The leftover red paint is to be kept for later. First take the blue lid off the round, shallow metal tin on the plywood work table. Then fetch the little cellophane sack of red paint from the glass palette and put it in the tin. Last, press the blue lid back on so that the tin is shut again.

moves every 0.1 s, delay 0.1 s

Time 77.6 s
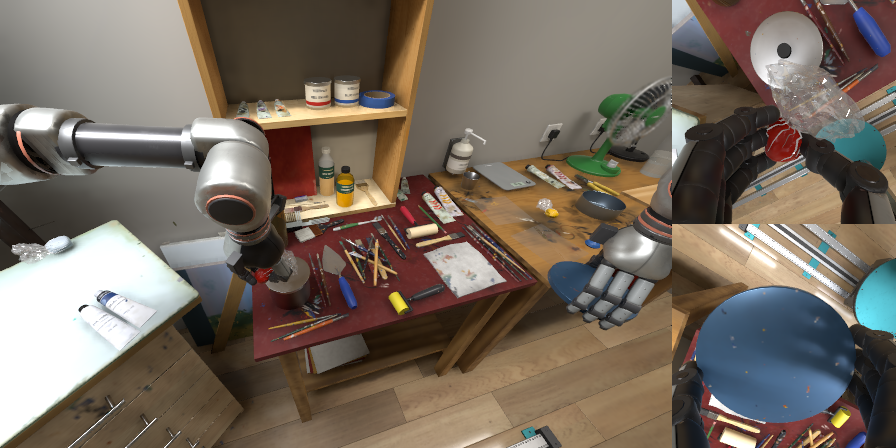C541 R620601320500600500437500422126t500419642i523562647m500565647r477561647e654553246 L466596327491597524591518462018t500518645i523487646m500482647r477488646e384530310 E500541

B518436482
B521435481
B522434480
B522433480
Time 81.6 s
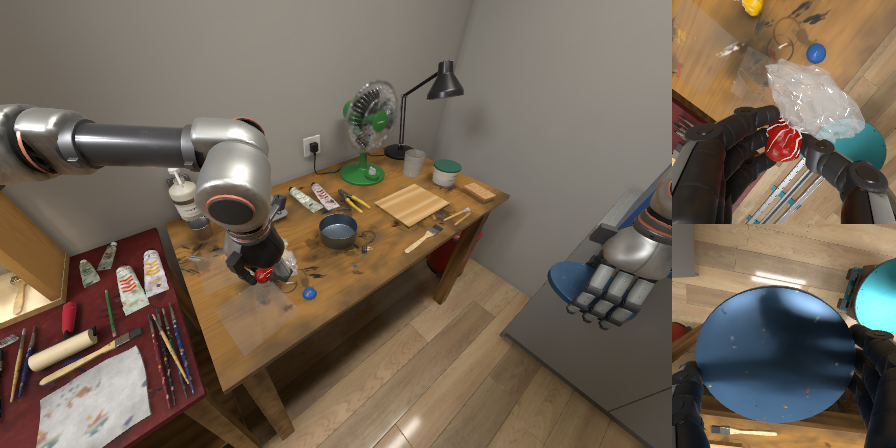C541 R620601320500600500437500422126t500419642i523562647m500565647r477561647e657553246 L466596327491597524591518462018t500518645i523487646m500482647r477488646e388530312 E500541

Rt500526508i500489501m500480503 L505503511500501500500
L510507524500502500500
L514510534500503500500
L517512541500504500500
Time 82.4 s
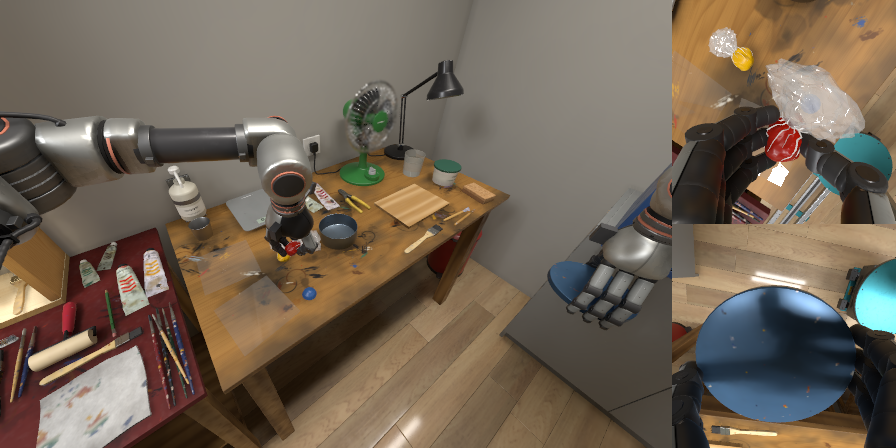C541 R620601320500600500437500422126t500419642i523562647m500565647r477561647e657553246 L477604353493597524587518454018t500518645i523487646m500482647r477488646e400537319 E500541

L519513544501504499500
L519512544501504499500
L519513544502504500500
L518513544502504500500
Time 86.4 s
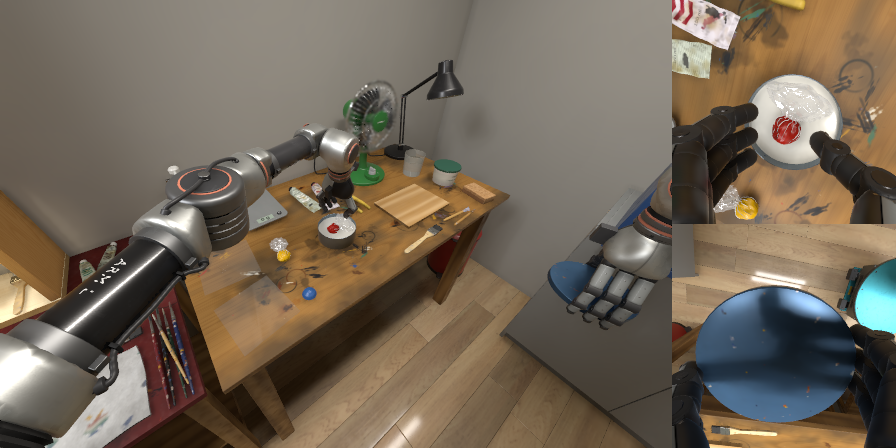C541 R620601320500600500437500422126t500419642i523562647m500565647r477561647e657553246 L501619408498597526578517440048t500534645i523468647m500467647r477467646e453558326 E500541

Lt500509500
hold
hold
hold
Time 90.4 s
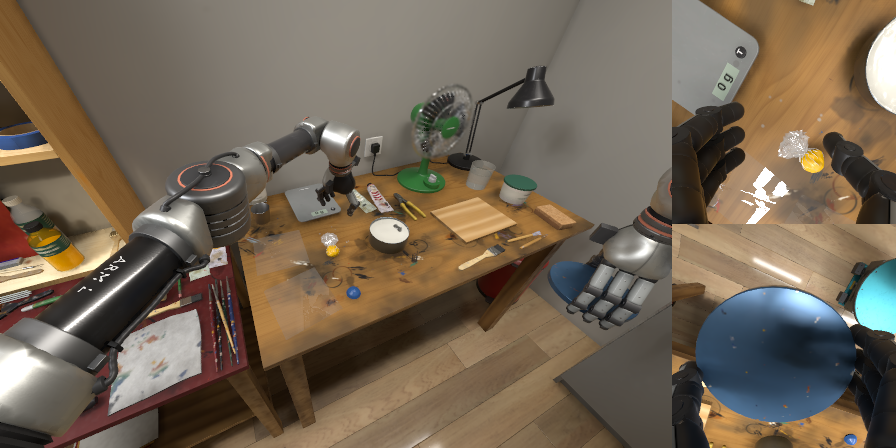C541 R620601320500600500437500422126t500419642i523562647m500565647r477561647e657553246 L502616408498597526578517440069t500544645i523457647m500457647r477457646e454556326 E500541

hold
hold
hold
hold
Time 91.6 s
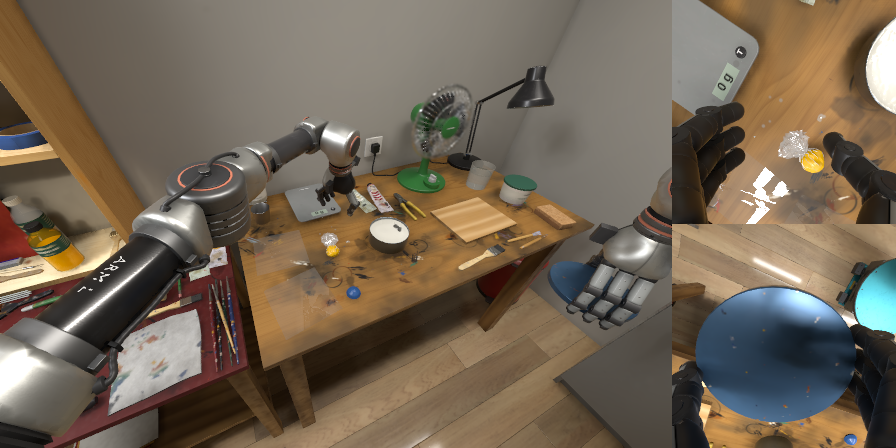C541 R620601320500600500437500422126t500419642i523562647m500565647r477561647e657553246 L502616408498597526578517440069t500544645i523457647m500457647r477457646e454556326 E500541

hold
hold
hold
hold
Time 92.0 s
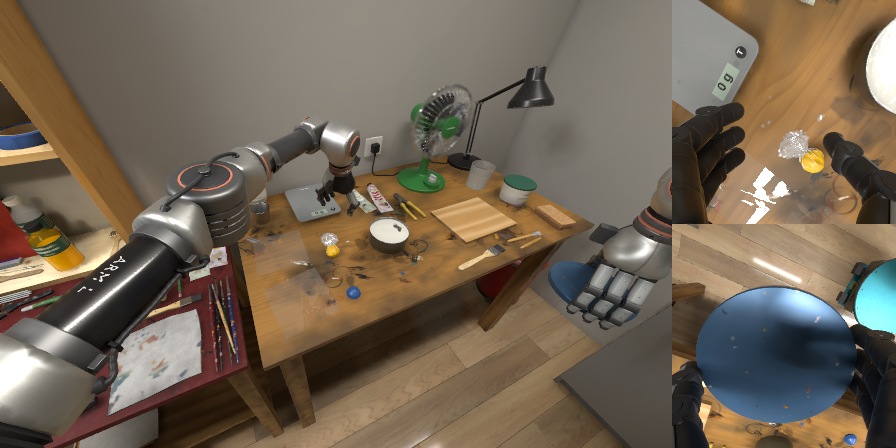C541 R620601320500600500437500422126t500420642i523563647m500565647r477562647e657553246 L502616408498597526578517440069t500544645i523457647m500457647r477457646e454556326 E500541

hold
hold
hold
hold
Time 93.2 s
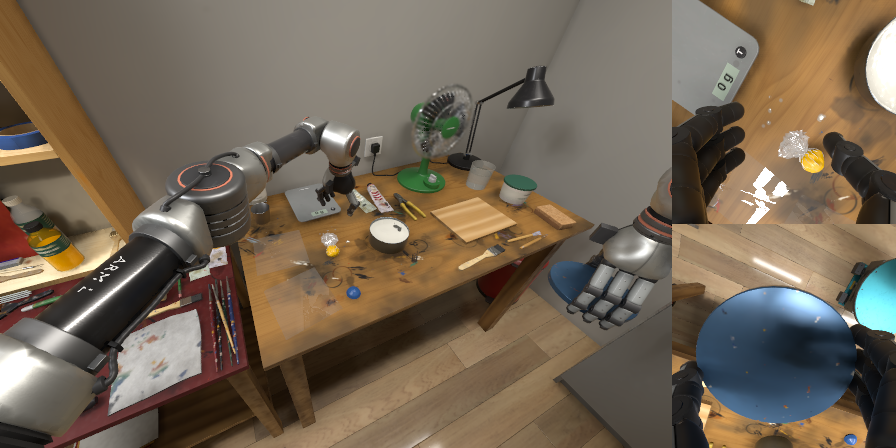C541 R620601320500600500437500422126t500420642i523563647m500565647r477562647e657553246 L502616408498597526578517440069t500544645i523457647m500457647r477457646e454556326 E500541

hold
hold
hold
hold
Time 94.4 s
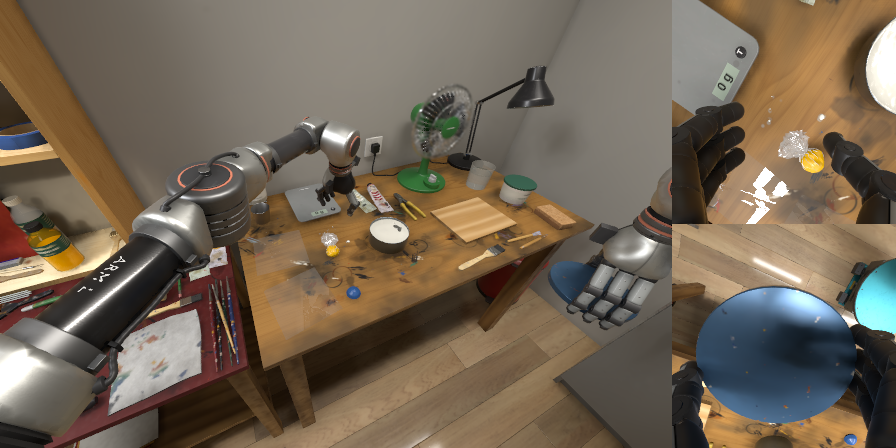C541 R620601320500600500437500422126t500420642i523563647m500565647r477562647e657553246 L502616408498597526578517440069t500544645i523457647m500457647r477457646e454556326 E500541

hold
hold
hold
hold
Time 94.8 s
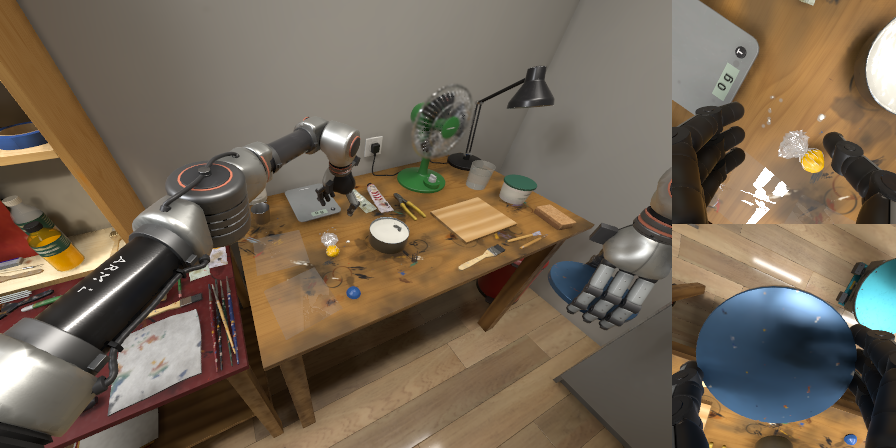C541 R620601320500600500437500422126t500420642i523563647m500565647r477562647e657553246 L502616408498597526578517440069t500544645i523457647m500457647r477457646e454556326 E500541

R491502509 L491497490
R481504519 L482494478
R472505527501500499500 L472492470
R467506532502500498500 L467490464
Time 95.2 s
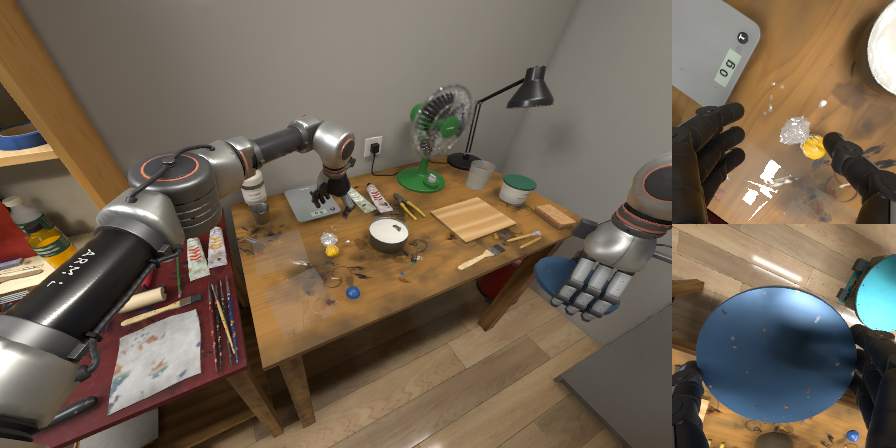C541 R614602326500600500437500422126t500420642i523563647m500565647r477562647e656552252 L497615402498596527578518440069t500544645i523457647m500457647r477457646e442553328 E500541

R466507534 L467488460
R467508534502500499500 L467489459
R466508534 L467489460
R465507534e478492541 L468489462
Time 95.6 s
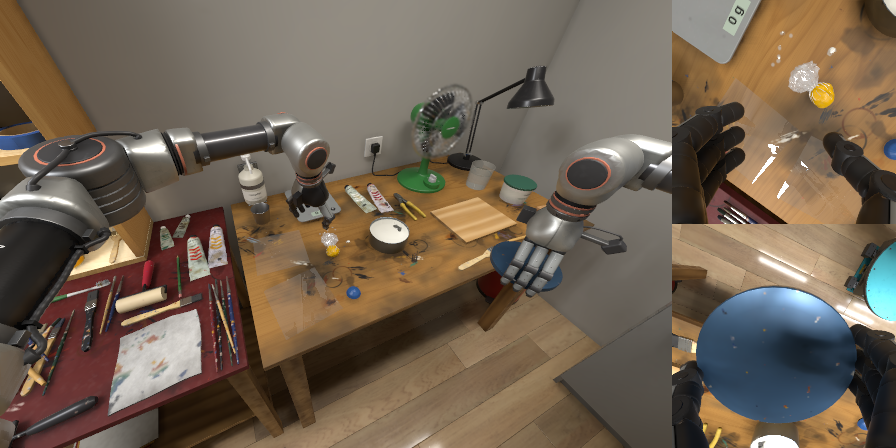C541 R599606341502600502438503422126t500420642i523563647m500565647r477562647e650548271 L482610384498596527578518440069t500544645i523457647m500457647r477457646e416546326 E500541

R465507534502500499500e475491540 L471491466
R466507535 L477493472
R467508535502500499500 L487496484
R467508535
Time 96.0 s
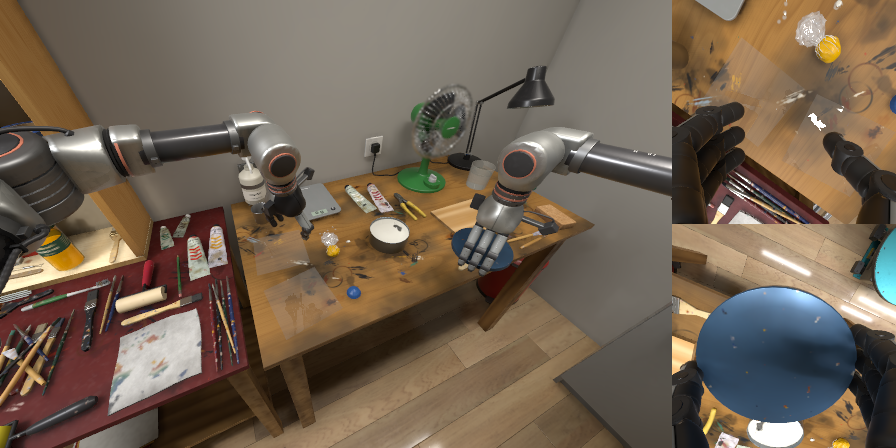C540 R584609357504600503438505422126t500420642i523563647m500565647r477562647e639545291 L471606371499596527578518440069t500544645i523457647m500457647r477457646e399542320 E500541

R467508535502500499500
R466508535503500499500 L500500500
R465507534i500487502m500480503r500486502
R466506534502500499500
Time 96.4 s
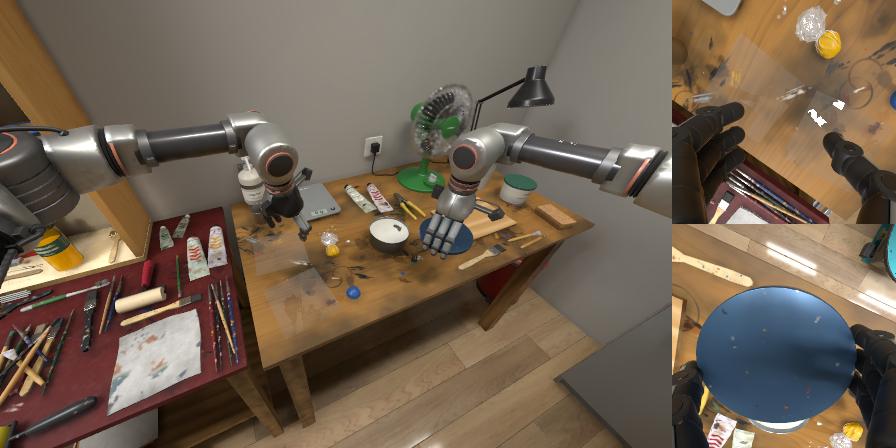C541 R568613372505600505438507422126t500420642i523563647m500565647r477562647e623545306 L470606370498597526578517440069t500544645i523457647m500457647r477457646e397542319 E500541

R466507534503500499500
R466508535
R467508535502500499500
R468509534
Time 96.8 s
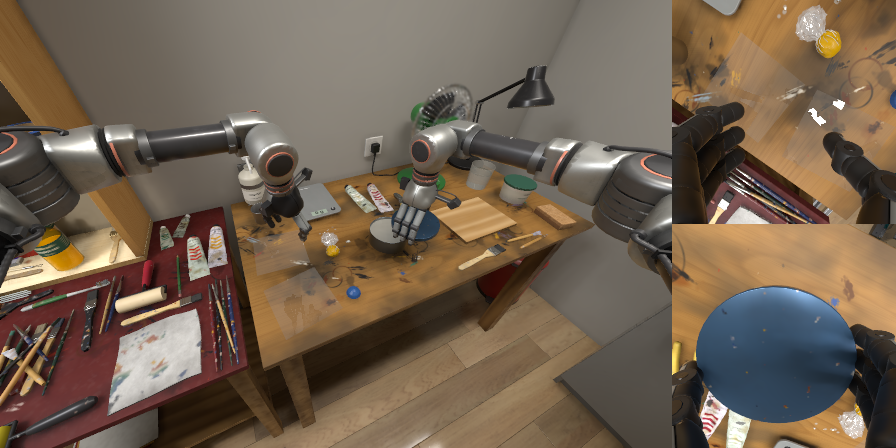C541 R553616387506600507438509422126t500420642i523563647m500565647r477562647e605548318 L471606370498597526578517440069t500544645i523457647m500457647r477457646e397542319 E500541

R471515529503500499500
R478521523
R488524514
R496524506
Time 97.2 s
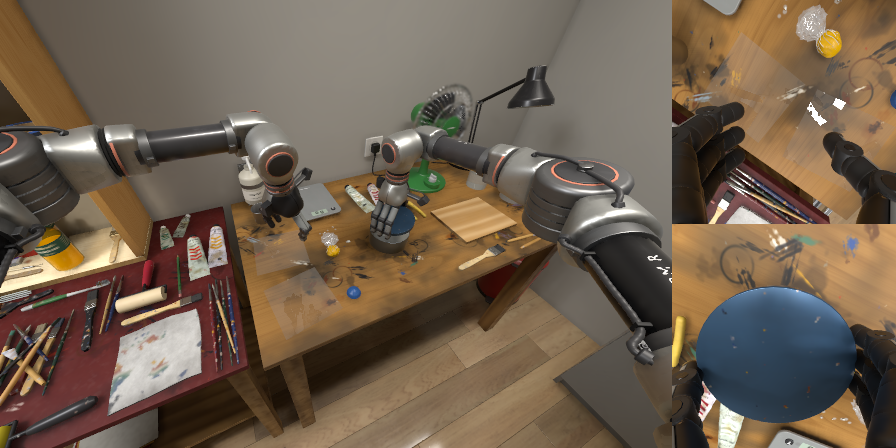C541 R541623399507599509438511423126t500420642i523563647m500565647r477562647e585554325 L471606370498597526578517440069t500544645i523457647m500457647r477457646e397542319 E500541

R500521502
R501516501
R500511500
R501508500
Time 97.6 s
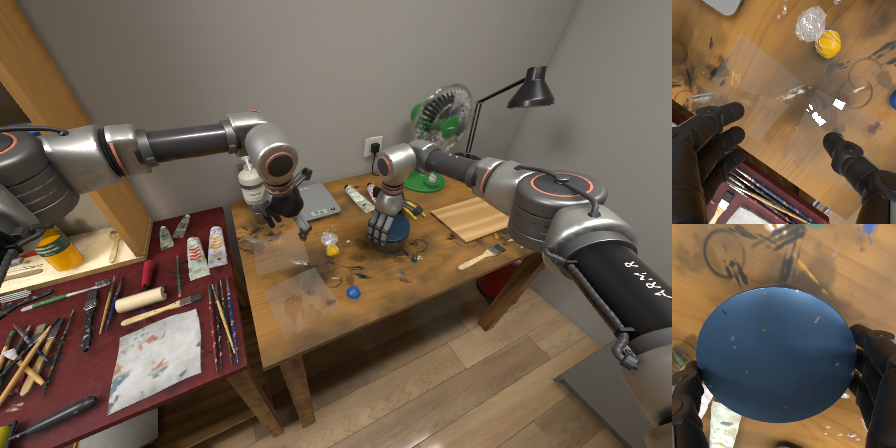C541 R541632400507599509438512423126t500420642i523563647m500565647r477562647e581559326 L471606370498597526578517440069t500544645i523457647m500457647r477457646e397542319 E500541

R503505502
R504502504
R503501504498499501500
R502502503497499502500
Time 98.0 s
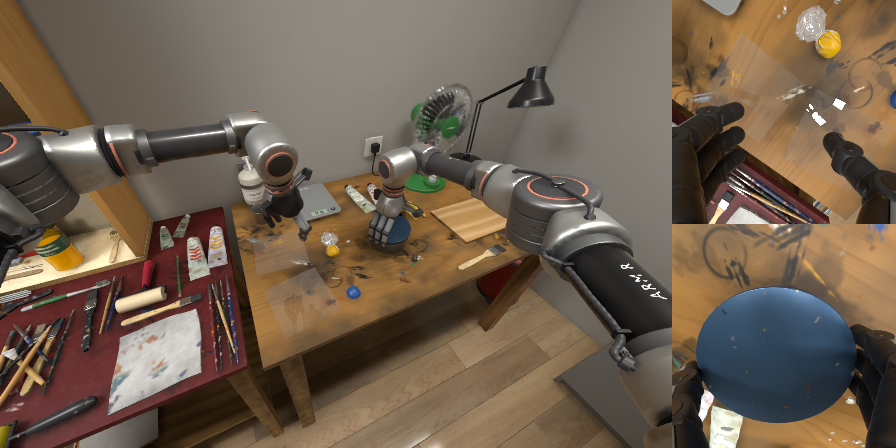C541 R542634401507599509438511423126t500420642i523563647m500565647r477562647e581561326 L471606370498597526578517440069t500544645i523457647m500457647r477457646e397542319 E500541

R503502501497500503500
R504502500497500503500
R502502501497500502500
R498501502
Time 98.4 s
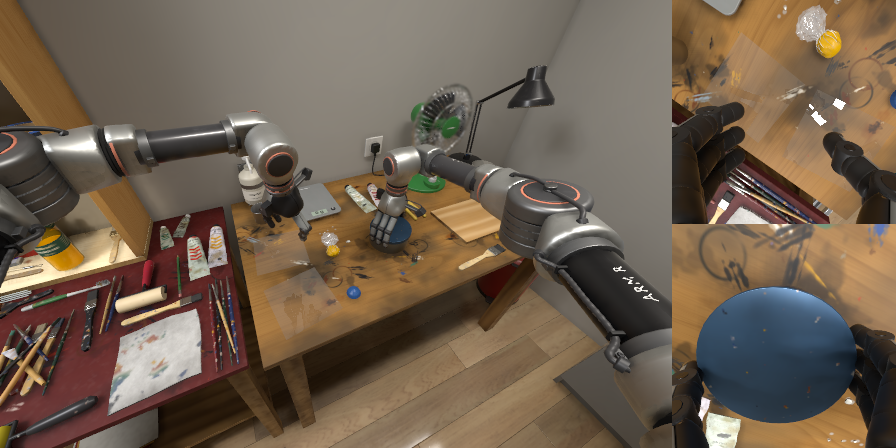C541 R543635401502600504438505422126t500420642i523563647m500565647r477562647e579563326 L471606370498597526578517440069t500544645i523457647m500457647r477457646e397542319 E500541

R497501503
R497500502499501501500
R499501500
R501502499
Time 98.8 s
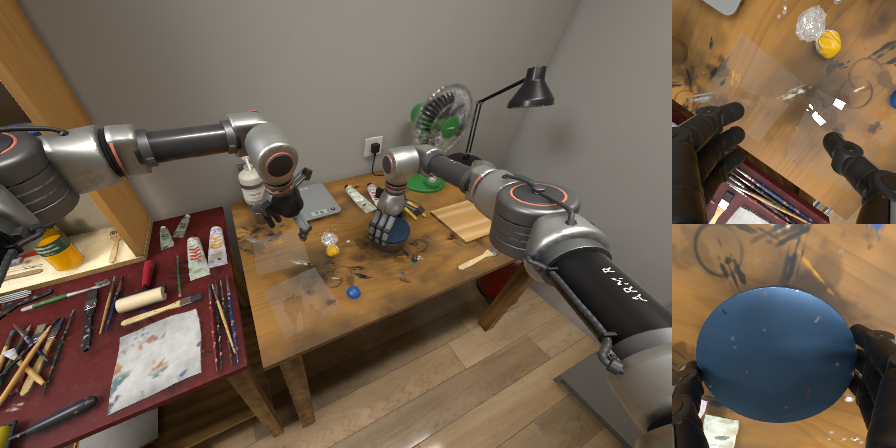C541 R542635402501600502437502422126t500420642i523563647m500565647r477562647e576564327 L471606370498597526578517440069t500544645i523457647m500457647r477457646e397542319 E500541

R501504499
R501506499
R500507500
R500510500
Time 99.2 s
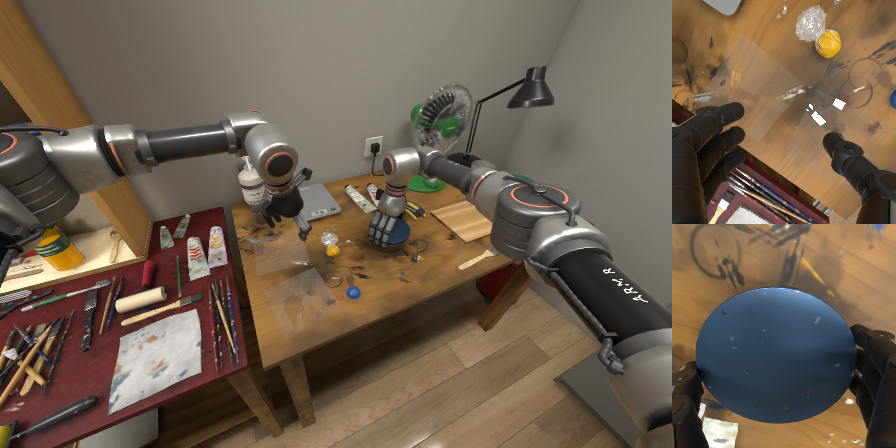C540 R542636402501600502437502422126t500419642i523563647m500565647r477562647e577565327 L471606370498597526578517440069t500544645i523457647m500457647r477457646e397542319 E500541

hold
hold
hold
hold
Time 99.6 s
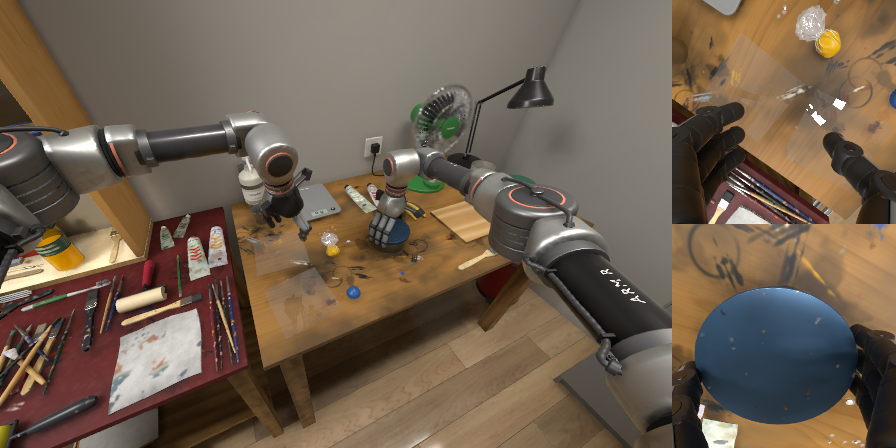C540 R542637402500600502437502422126t500419642i523562647m500565647r477562647e576566327 L471606370498597526578517440069t500544645i523457647m500457647r477457646e397542320 E500541

hold
L500501502
L500501503
L500501503
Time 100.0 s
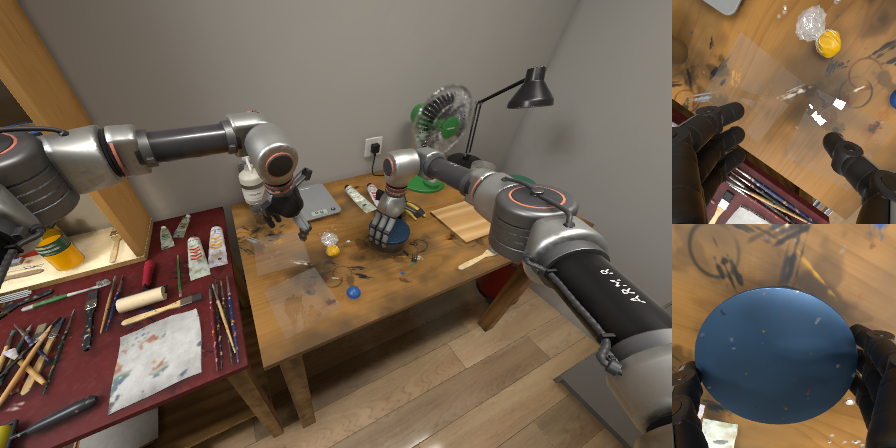C540 R542637402501600502437502422126t500419642i523562647m500565647r477562647e576566327 L470606371498597526578517440069t500544645i523457647m500457647r477457646e397542320 E500541

hold
hold
R500506499t500520508i500491502m500486503r500490502
R500504499t500506503i500497501m500495501r500497501
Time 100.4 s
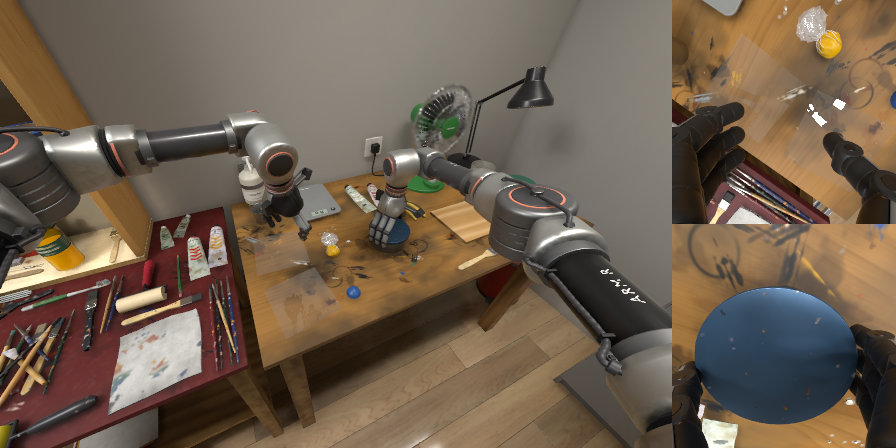C540 R542637402501600502437502422126t500419642i523562647m500565647r477562647e576565327 L470606371498597526578517440069t500544645i523457647m500457647r477457646e397542320 E500541

R500504500t500499500i500501500m500501500r500501500
Ri500502500m500502500r500502500
Rt500499500i500502500m500502500r500502500
R501499500t500499499i500503500m500502500r500503500
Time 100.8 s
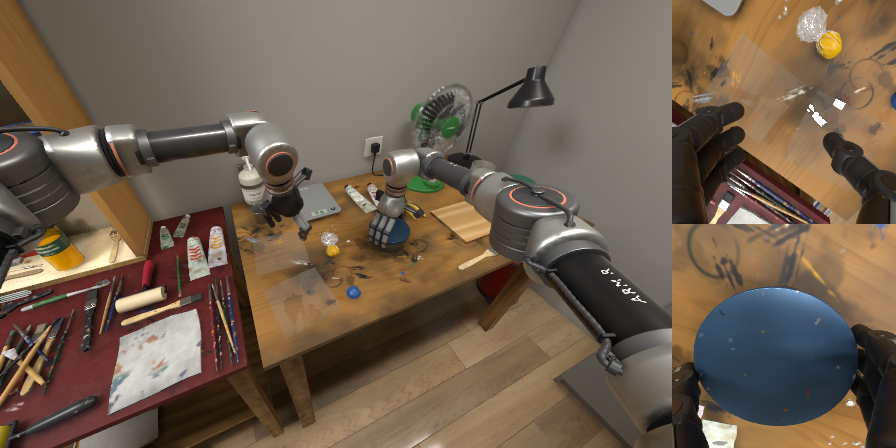C540 R542637402501600502437502422126t500416641i523564647m500567646r477563647e576565327 L470606371498597526578517440069t500544645i523457647m500457647r477457646e397542319 E500541

R501487499t500497498i500507500m500507500r500507500
R501473498t500494495i500516496m500513496r500516496
R505462492t500495496i500516495m500513495r500516495
R511458484t500499499i500511495r500512495
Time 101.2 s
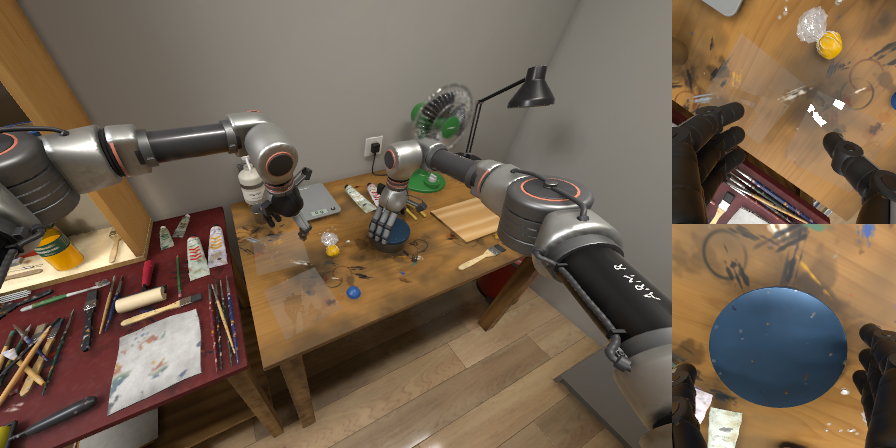C541 R543629401501600502437502422126t500413638i523575645m500576645r477574646e579562326 L470606371498597526578517440069t500544645i523457647m500457647r477457646e397542319 E500541

R518463476t500502501
R523470469t500504503
R522476469t500503502e542481484
R518481474e531483486
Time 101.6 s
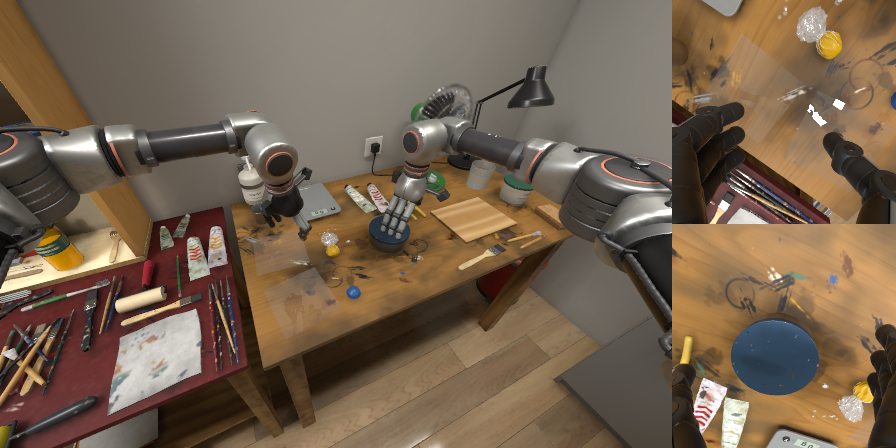C541 R551614390501600503437503422126t500414639i523583641m500582642r477583642e596551322 L470606371498597526578517440069t500544645i523457647m500457647r477457646e397542319 E500541

R510490485e516491492
Re504499498
R501500501
hold
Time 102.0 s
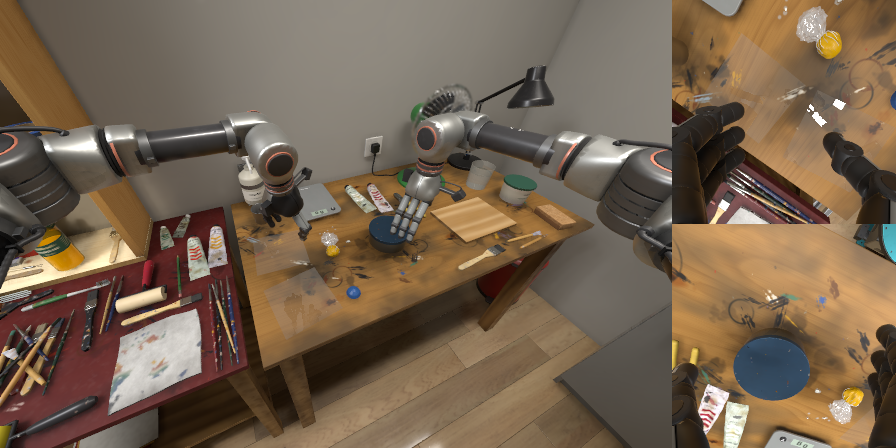C541 R554610384501600502437503422126t500415639i523583641m500582642r477583642e605547318 L470606371498597526578517440069t500544645i523457647m500457647r477457646e397542319 E500541

hold
hold
hold
hold
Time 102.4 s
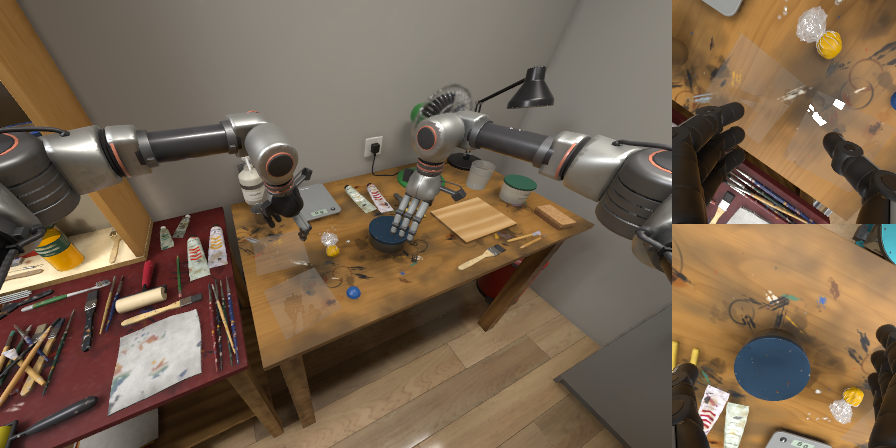C540 R555610384501600502437502422126t500415639i523583641m500582642r477583642e605547318 L470606371498597526578517440069t500544645i523457647m500457647r477457646e397542319 E500541

hold
hold
hold
hold
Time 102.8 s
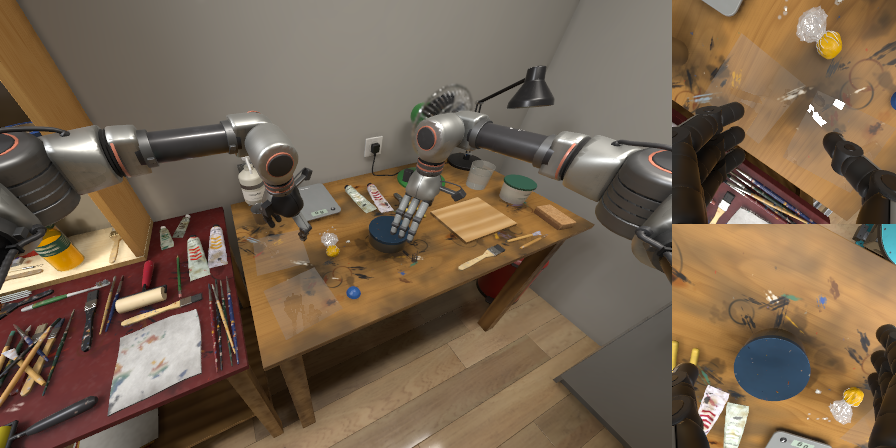C541 R555610384501600502437502422126t500415639i523583641m500582642r477583642e605547318 L470606371498597526578517440069t500544645i523457647m500457647r477457646e397542319 E500541

hold
hold
hold
hold
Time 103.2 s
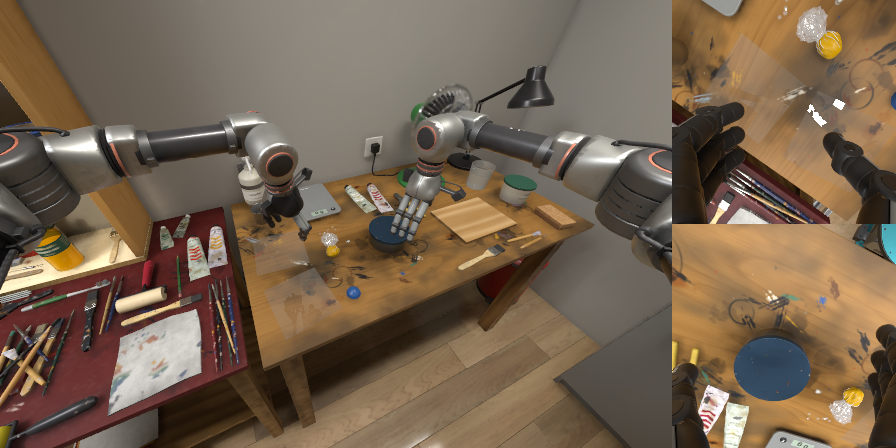C541 R555610384501600502437502422126t500415639i523583641m500582642r477583642e605547318 L470606371498597526578517440069t500544645i523457647m500457647r477457646e397542319 E500541

hold
hold
hold
hold
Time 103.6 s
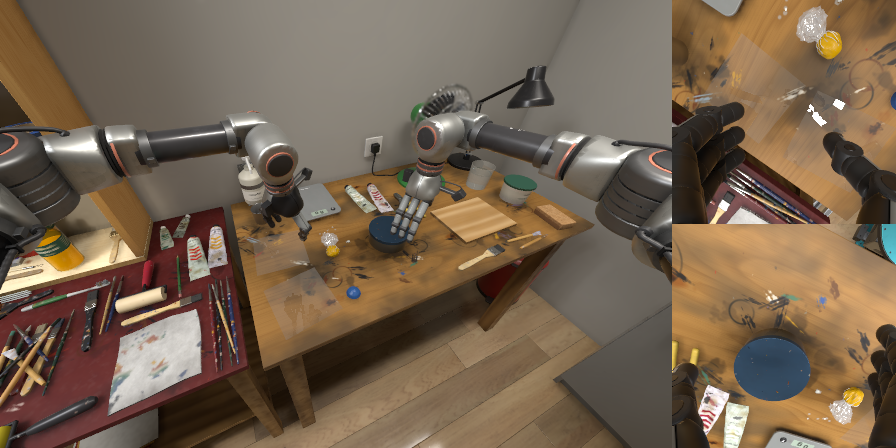C541 R555610384501600502437502422126t500415639i523583641m500582642r477583642e605547318 L470606371498597526578517440069t500544645i523457647m500457647r477457646e397542319 E500541

done
